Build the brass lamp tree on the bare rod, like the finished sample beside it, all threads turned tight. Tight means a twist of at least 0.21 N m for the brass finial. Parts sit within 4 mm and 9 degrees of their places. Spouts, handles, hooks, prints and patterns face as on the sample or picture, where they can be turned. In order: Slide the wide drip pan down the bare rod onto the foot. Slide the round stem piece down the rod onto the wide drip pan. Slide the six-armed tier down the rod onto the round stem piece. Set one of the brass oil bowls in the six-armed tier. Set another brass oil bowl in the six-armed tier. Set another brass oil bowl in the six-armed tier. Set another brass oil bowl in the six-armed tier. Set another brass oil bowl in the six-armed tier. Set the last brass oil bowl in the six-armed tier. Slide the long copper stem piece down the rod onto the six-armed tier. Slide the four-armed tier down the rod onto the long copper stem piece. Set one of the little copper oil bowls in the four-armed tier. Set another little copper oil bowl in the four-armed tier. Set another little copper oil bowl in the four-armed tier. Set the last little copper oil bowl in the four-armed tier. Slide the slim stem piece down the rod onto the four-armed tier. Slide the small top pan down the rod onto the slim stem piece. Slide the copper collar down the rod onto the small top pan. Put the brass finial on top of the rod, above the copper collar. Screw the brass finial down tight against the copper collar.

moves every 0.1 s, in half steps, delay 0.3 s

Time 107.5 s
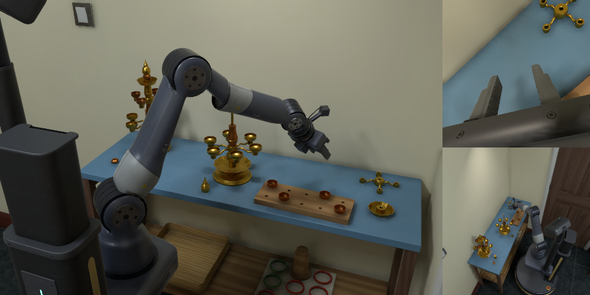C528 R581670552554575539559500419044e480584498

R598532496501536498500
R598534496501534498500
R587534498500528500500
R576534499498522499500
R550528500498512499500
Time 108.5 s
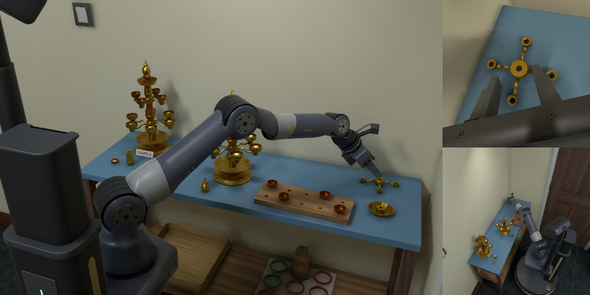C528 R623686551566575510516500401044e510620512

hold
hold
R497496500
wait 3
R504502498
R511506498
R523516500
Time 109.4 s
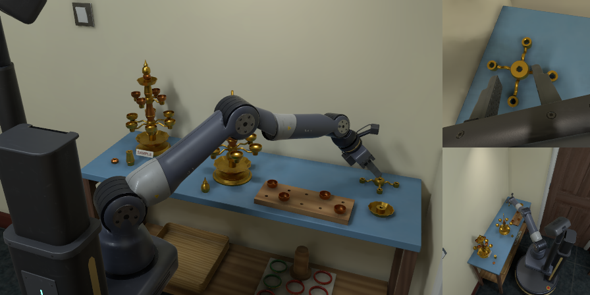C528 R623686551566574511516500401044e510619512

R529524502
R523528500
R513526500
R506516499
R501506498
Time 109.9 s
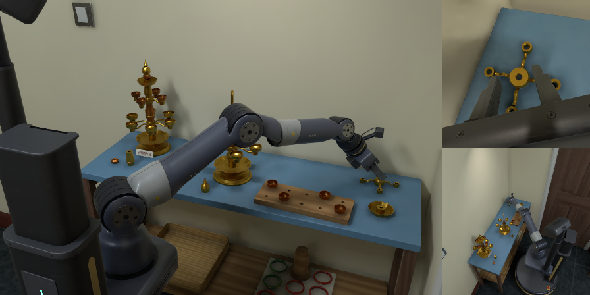C528 R628690552566575510516500401044e514629512

hold
hold
hold
R498498499500502500460
R498498499500502500460
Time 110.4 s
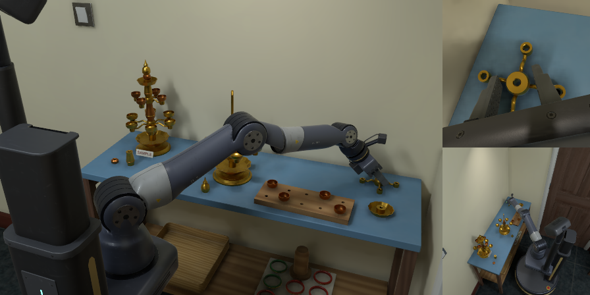C528 R630694551566574511516500401044e515631513

R497498500500500500460
hold
hold
hold
hold
hold
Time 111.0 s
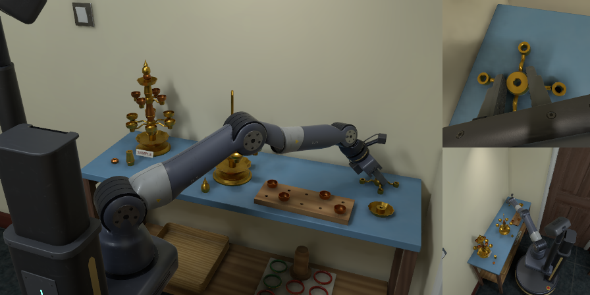C528 R630694551566575510515500401029e515631513

R498484499
R496466499500498500500
R480440503500494500500
R461424506500488500500
R441414508501482498500
R428420509500476500500
R420422513500474500500
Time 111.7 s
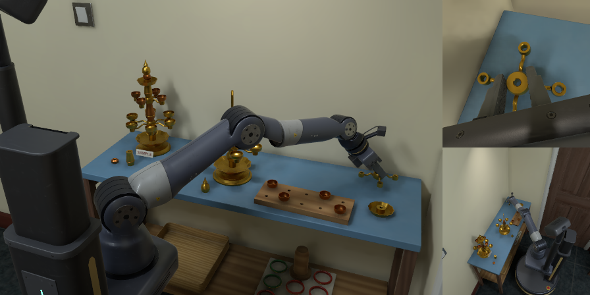C528 R626683552565575513520500402029e511621511

R416428515500472500500
R414428515500472500500
R415430513500472500500
R412432514500472500500
R412432514500470500500
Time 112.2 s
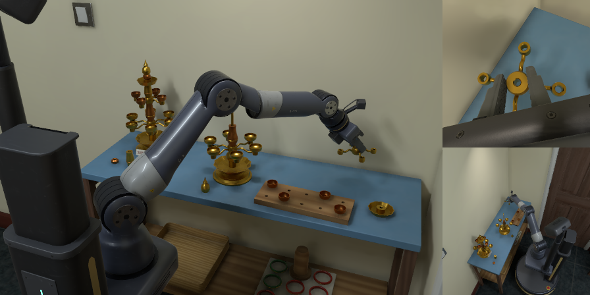C528 R607664555561574527541500409029e498601506

R412432514499470502500
R412434514500472503500
R412434514502472501500
R411434515500470500500
R411432515500470500500
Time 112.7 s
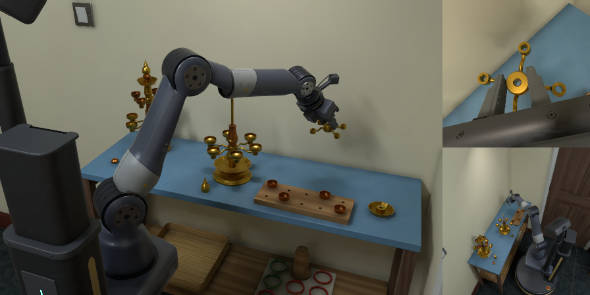C528 R583646559552574542564500423029e480585499

R412434514500470500500
R411434515500470500500
R410434517500470500500
R411434515499470502500
R409434514499470502500
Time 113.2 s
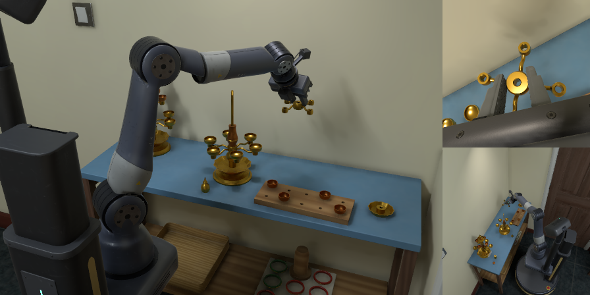C528 R559629563539574555582500443029e463576492

R406438515502468501500
R405442516502468501500
R404454518500468500500
R405468516500468500500
R415496513500472500500
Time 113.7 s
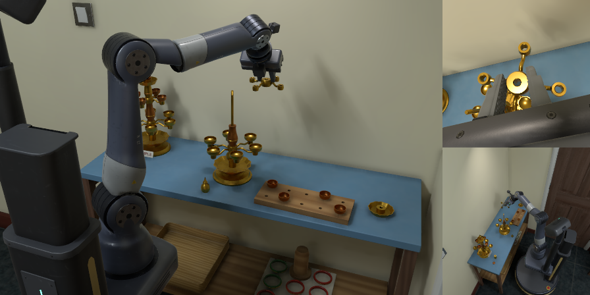C528 R534612568521574564595500468029e450572486

R433522509499476502500
R461530506500486503500
R483526502502494501500
R494516501500498500500
hold
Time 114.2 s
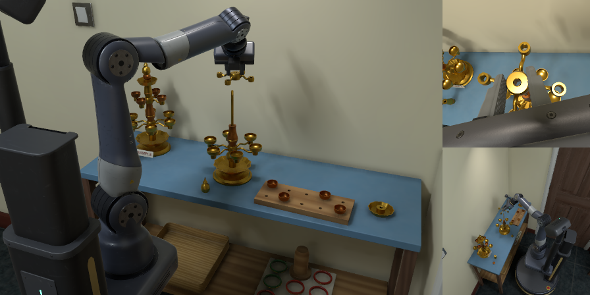C528 R512610571505575567600500493029e442571482

hold
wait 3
R503500500
hold
hold
hold
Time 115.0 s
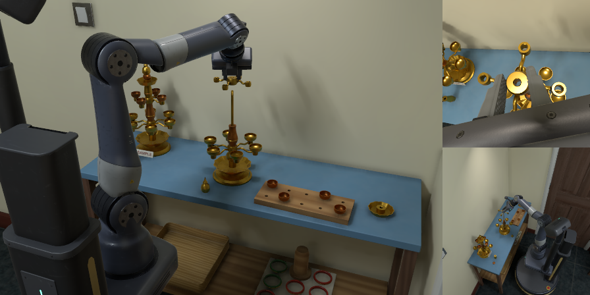C528 R510613572504574567600500495029e441571481

R500502497500496500500
R498508496500492500500
R498518496500492500500
R498524499500494500500
R498524499
R500522497
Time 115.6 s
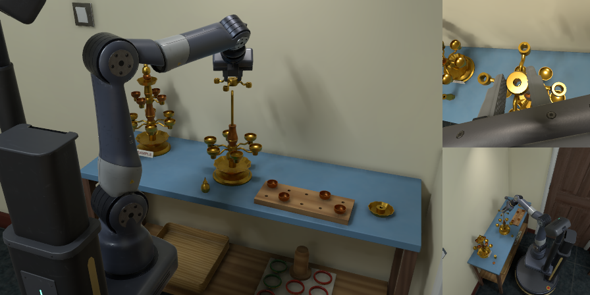C528 R510615571501575567600500498029e442571482

R500526497
R501536498
R501558498
R501576498
R500586497500500500500
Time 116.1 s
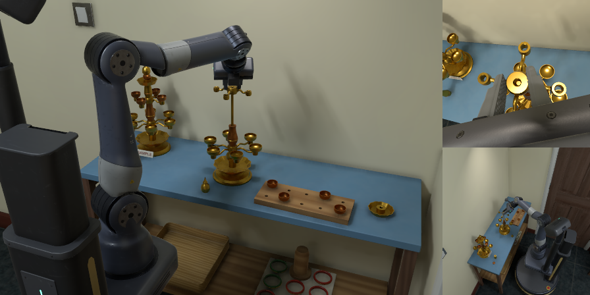C528 R510622571500574567600500500029e443571482

R500584497
R501564498
R501540498
R500520497
R500506497
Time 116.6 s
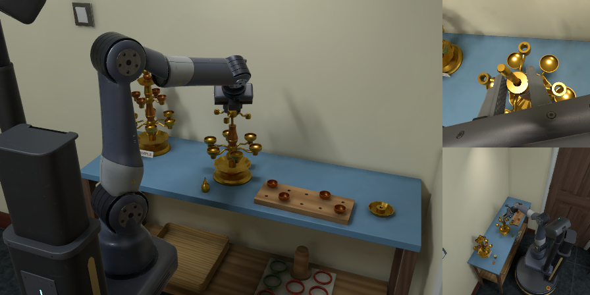C528 R510641571500574567600500500029e446571485

hold
hold
R501500498500500500515
hold
hold
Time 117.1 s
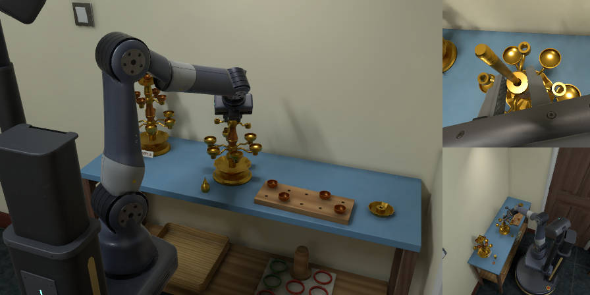C528 R510647571500574567600500500029e447572486

hold
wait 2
R499490492
R499480482
R504474465497500500500
R515476451496500499500
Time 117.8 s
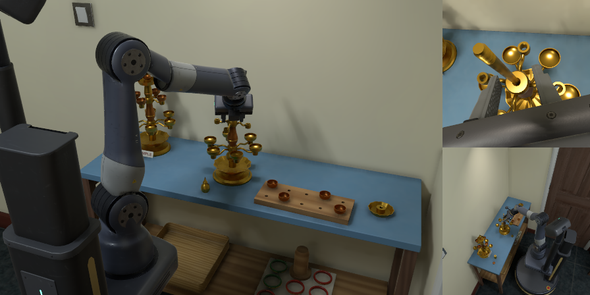C528 R510647571500574567600500500044e447571485

R536486439490504500500
R556498432483508500500
R573516437477510500500
R581530446474510501500
R588540453473512502500
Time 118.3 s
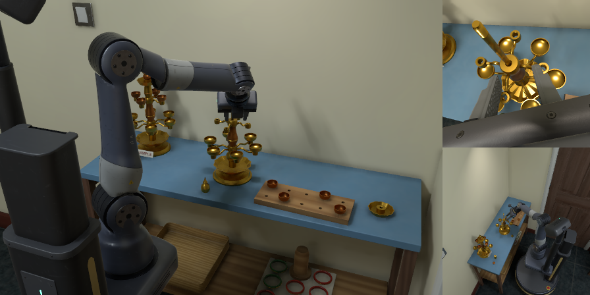C528 R516642558501578562600500498044e445571483

R587544458473512502500
R586544459473510502500
R584542461473510502500
R583544460472512504500
R582548461472512504500
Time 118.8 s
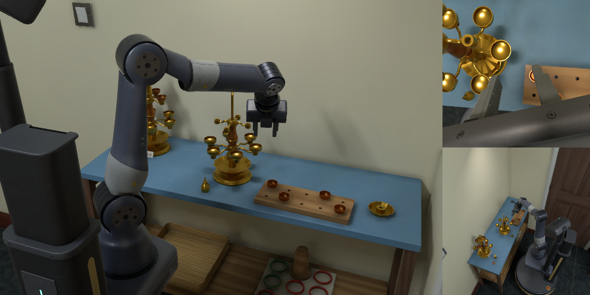C528 R536650546504590544599500489044e459574488

R580550463475510504500
R580552463475510504500
R578556463476510505500
R570558467479508504500
R558562473482506504500
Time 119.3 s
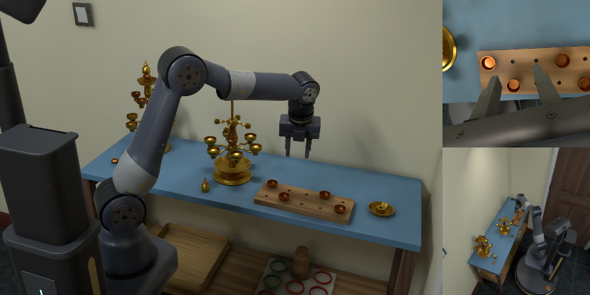C528 R561665534503598517598500478044e485587496

R544562481486504502500
R526546489
R508528496498500499500
R501512498
hold
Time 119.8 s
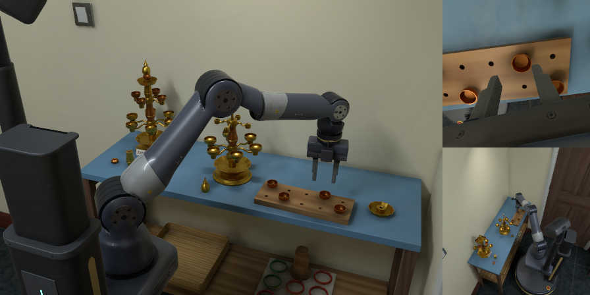C528 R578681526500600500596501472044e501601500

hold
R497498500
hold
hold
R497498500
hold
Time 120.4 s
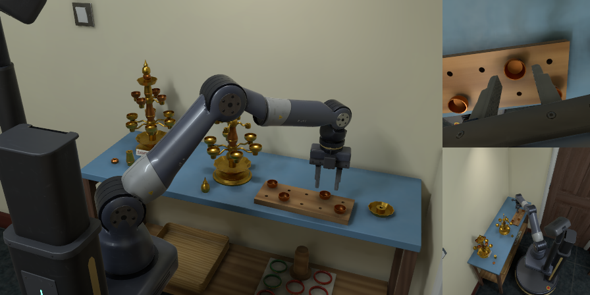C528 R578684526500600500596500472044e501601500

R497498500
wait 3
R498508499
R497520500
R497532500
R498536499
R498524499
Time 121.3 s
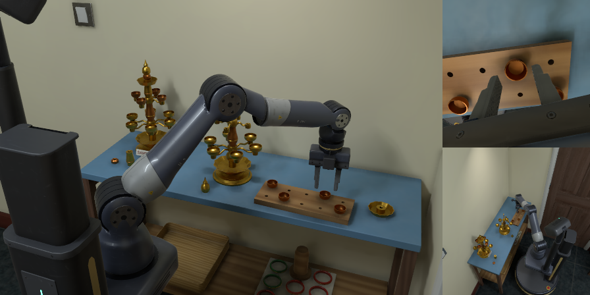C528 R578685526500600500596500473044e501601500

R498510499
hold
hold
R500498500500500500460
R500498500500500500460
